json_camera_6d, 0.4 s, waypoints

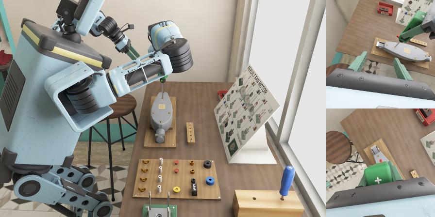R 2 -199 1343, 12 67 73, 94 17 -31, 42. L -135 -261 1403, 63 66 40, 2 50 -87, 75. Base. Camera 716, 0 -87 -49
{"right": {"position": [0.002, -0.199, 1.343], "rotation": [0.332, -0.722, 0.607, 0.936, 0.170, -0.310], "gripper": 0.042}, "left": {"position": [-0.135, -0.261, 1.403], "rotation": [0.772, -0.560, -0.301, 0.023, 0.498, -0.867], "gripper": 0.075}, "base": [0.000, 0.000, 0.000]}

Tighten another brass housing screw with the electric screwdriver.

{"right": {"position": [0.003, -0.191, 1.349], "rotation": [0.334, -0.723, 0.605, 0.935, 0.172, -0.310], "gripper": 0.032}, "left": {"position": [-0.134, -0.261, 1.404], "rotation": [0.773, -0.559, -0.300, 0.023, 0.498, -0.867], "gripper": 0.075}, "base": [0.000, 0.000, 0.000]}
